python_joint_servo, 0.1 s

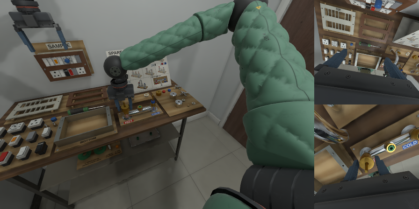R joints 121 34 -118 123 107 -69 93, 612 -58 920, 0 0 -100, -23 -97 0, 48. L joints 122 36 -104 86 -65 98 -132, 827 187 1176, 0 0 -100, 0 -100 0, 110. Torso joints 522. Base. Head -23 38. Camera 142 -33 1294, 72 -31 -62, -39 -92 0
right.servo_j([2.118, 0.586, -2.056, 2.141, 1.870, -1.207, 1.619])
right.gripper.move(0.048)
left.servo_j([2.134, 0.630, -1.811, 1.500, -1.136, 1.703, -2.297])
left.gripper.move(0.110)
torso.move(0.522)
base.move(0.000, 0.000, 0.000)
head.move(-0.402, 0.663)

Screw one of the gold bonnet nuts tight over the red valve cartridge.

right.servo_j([2.076, 0.603, -2.009, 2.142, 1.845, -1.244, 1.151])
